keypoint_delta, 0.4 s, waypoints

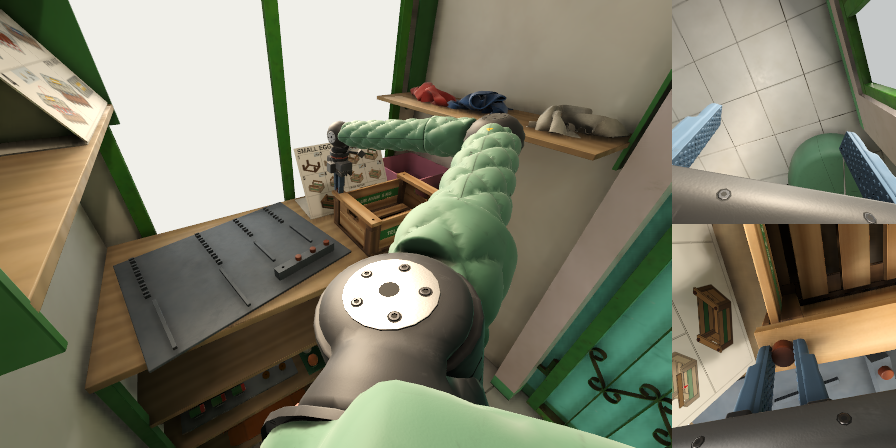R 13 497 972, 0 100 0, 49 0 -87, 19. L -528 608 -407, -11 98 -14, 7 15 99, 110. Base. Head -72 34. Camera 659, 0 56 83, 100 0 0

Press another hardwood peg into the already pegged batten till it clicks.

R485458472488501521514500479 L500500500 B500500500
